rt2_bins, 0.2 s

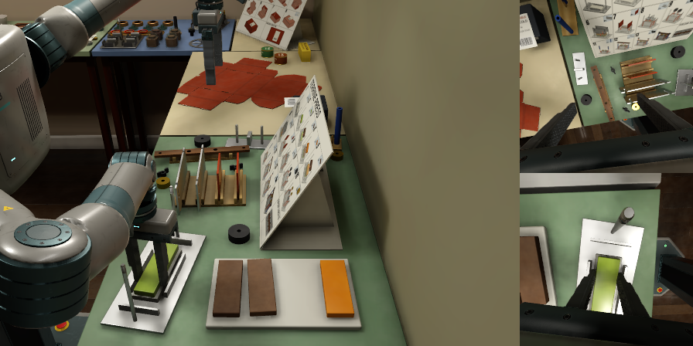R 415 -167 37, -1 -1 -100, -99 13 0, 44. L 492 348 291, 0 0 -100, 0 -100 0, 128. Base. Camera 694 -874 758, -6 84 -54, 100 6 -1

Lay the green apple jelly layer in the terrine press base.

0 128 128 128 129 127 128 135 128 128 128 128 128 128 0 128 128 128
